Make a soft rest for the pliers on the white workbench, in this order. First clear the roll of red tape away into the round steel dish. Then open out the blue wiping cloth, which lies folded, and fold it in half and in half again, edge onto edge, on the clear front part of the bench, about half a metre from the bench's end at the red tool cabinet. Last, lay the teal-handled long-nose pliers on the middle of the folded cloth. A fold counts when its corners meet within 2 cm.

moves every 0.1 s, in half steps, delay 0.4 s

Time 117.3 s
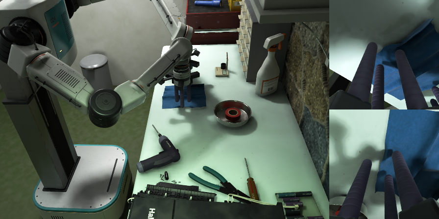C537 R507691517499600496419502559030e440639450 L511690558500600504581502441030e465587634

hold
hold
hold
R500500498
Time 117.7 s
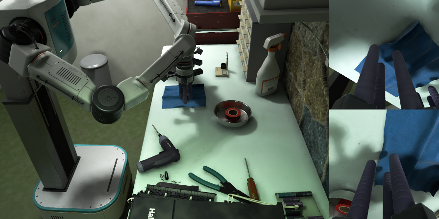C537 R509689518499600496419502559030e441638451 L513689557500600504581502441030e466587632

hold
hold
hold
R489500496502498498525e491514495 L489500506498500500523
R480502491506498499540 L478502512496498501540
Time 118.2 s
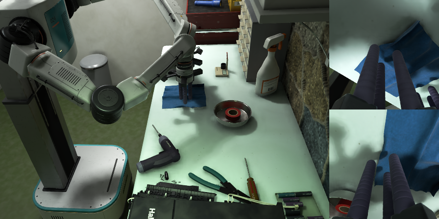C537 R509689518499600496419502559030e441638451 L513689557500600504581502441030e466587632

R476508490506498499540 L476504514494496499540
R481512493504496499540 L479510510494496499540
R489524496502498500523 L487522508498498500523e499520508
R496528499 L494528503e504526497
R498526500 L498528500
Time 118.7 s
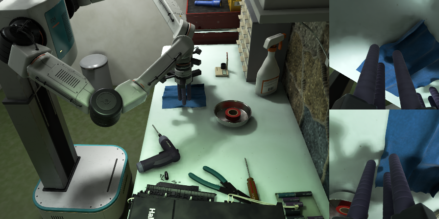C537 R507690517500600499419501558039e438642448 L510690559500600502581501442039e464587637

R498518500500500500487 L498520498500500500487
R498510502 L497510496
R497504507500500500490 L497506496500500500490
R499504506500500500490 L497506494500500500490
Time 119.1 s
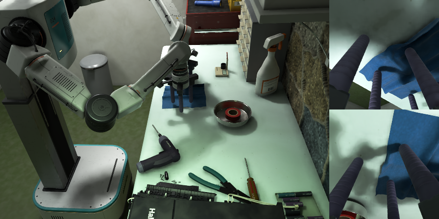C537 R505695516500600500418500557074e435645447 L508695560500600500582500443074e464590638

R501504506500500500490 L497506494500500500490
R501504506500500500490 L497506492500500500490
R499504506498500500490 L497506494502500500490
R499504508498500500490 L497506492502500500490
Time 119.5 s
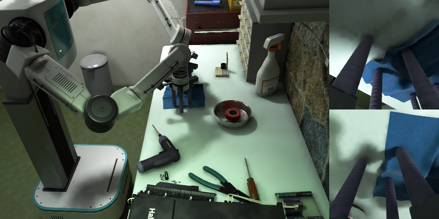C537 R505696517500600500418500557061e436645448 L508696559500600500582500443062e464591637

R499504508500500500490 L497506492500500500490
R497504507500500500490 L497506494500500500490
R497504507500500500490 L497506494502500500490
R499504504500500500490 L497506494502500500490
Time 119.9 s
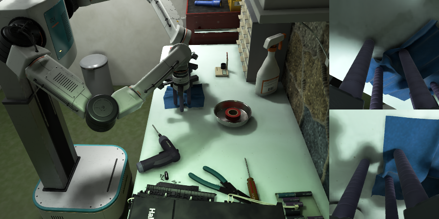C537 R505696518500600500418500557050e436645449 L508696557500600500582500443051e465591636

R498504502498500500490 L497506496500500502490
R498504500498500500490 L498506498500500502490
R498502500500500498490 L498502500500500500490
R498488500499500496490 L498490502501500496490
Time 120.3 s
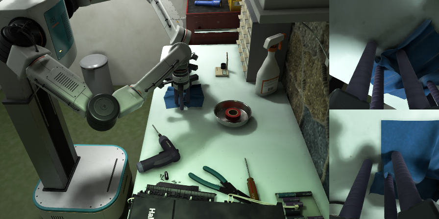C537 R505696520500600501418500557037e437646450 L508696556500600500582500443035e465591635

R500474500499502492490 L500474500501502492490e497490507
R504462499498502488478 L504462497500502488490e495484509
R506458499498500486500 L506458499500500486483e494480511
R510460498498500478500 L510460500498500478500
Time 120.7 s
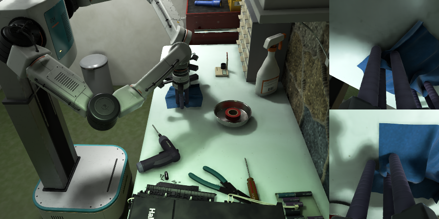C537 R505696520501600500418501557022e437645450 L508696556500600499582499443022e465590635

R514462498497500470500 L516462499497500472500
R518464497497500468500 L518462499497500468500
R522466496496500466500 L520464499496500466500
R518476497497500472500 L516476497497500472500
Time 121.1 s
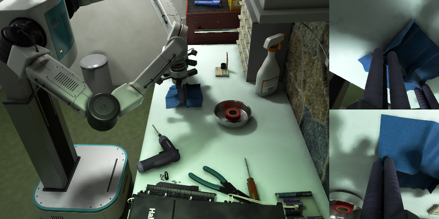C537 R507688520511599499419509558008e437643447 L509689555510599499581491443012e463585638

L508490499500500486500
R500498500
hold
hold
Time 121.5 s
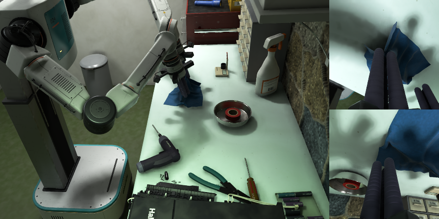C537 R511681519534594497423530557008e434644443 L514681555534594496577471443009e461580641

hold
hold
hold
hold
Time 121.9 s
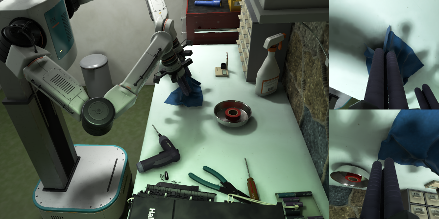C537 R512681519537593496424532557008e434644443 L515681555537593497576468443009e461579641

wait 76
R488504504513482508510
R477510510529466517525
R473514509534460523500
R475514510532460521526
R480516512527468516500e483512493
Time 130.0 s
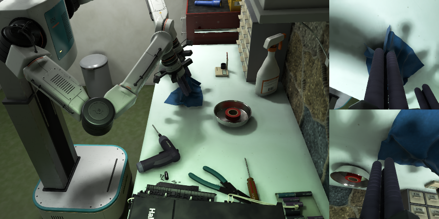C537 R511681520534594502421528554009e432646442 L515681555537593497576468443009e461579641

R484522515520478513500e493502493
R492528513511488506500
R498530512
R500528512
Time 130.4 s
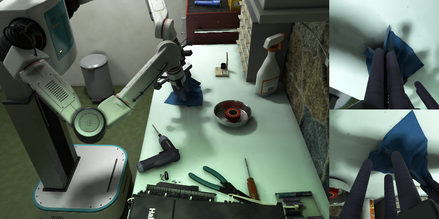C537 R506685522515594531406505533042e426651439 L515681555537593497576468443009e461579641

R502522512500500500491
R499514506
R496506503498500500482
R496502501
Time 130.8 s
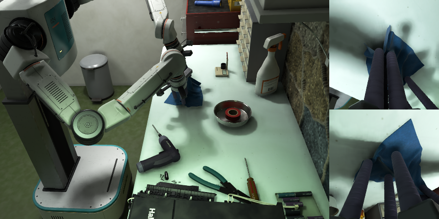C537 R505691525511593536404500528042e425653440 L515681555537593497576468443009e461579641

R496500501500500500491
R496500501
R496500503500500500493
R496500503500500498493
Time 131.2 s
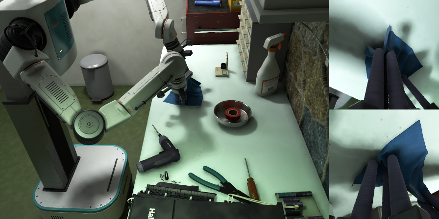C537 R505694526510593536404500528024e425653441 L515681555537593497576468443009e461579641

R496500503
R496500501500500500495
R498498500500500500495
R498498500500500500495
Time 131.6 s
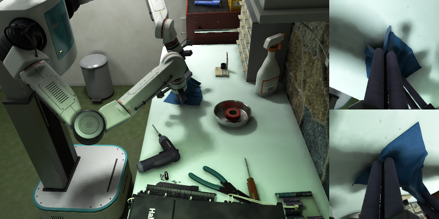C537 R505694526511593536404500528009e424654441 L515681555537593497576468443009e461579641

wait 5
R505482491488498492500
R510466484477494484500
R511460482472494480500
R512462486470494481490
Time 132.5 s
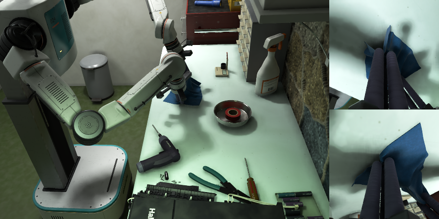C537 R505695526511593536404500528009e424654441 L515681555537593497576468443009e461579641

R512460488470492481500
R511466490475494486500
R503482495
R498494498498500498500
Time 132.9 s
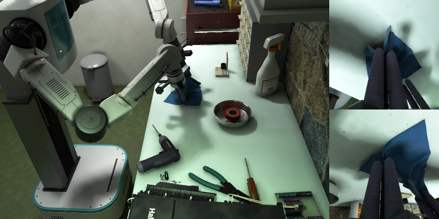C537 R507687523522596518404518522009e430646439 L515681555537593497576468443009e461579641

hold
hold
hold
hold
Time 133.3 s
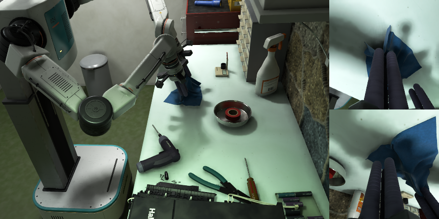C537 R509683522528596508405527517009e433640439 L515681555537593497576468443009e461579641

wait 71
R490502500500522512513
R480506499500544524535
R478506502499552529500
R478508504499552529536
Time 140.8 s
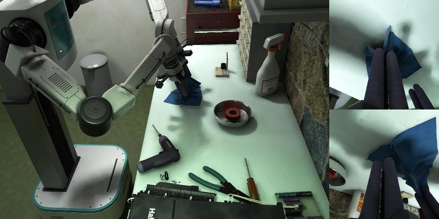C537 R509683522528596509405527517009e433640439 L515681555537593497576468443009e461579641

R480508503500548524500
R482514503500542522500
R486524502500524514500
R492534503
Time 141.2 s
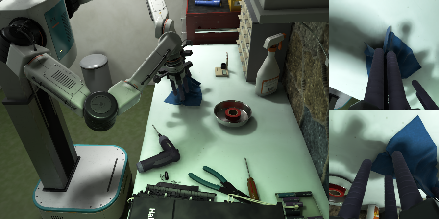C537 R505685522510599501414509550060e438639445 L515681555537593497576468443009e461579641

R496536501
R498530500500500498500
R498524500
R500518500500500500491
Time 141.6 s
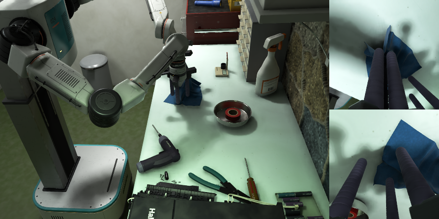C537 R502690522500600500425500566061e439641449 L515681555537593497576468443009e461579641

R500510502500498500500
R501502504500494500480
R501504506500490500500
R501504506500490500490
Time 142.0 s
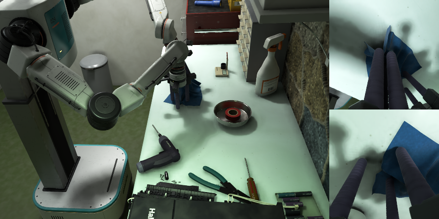C537 R502696523500600500425500566061e437644450 L515681555537593497576468443009e461579641

R501502506500488500500
R501502506500484500490
R501502506500482500500
R503502504498480498490
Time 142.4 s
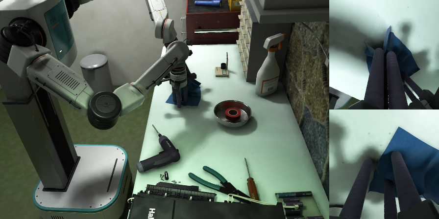C537 R503696524500600500422500562032e438644451 L515681555537593497576468443009e461579641

R503502504498478498500
R501504504500474500494
R499504504500468500494
R500502502500468500500
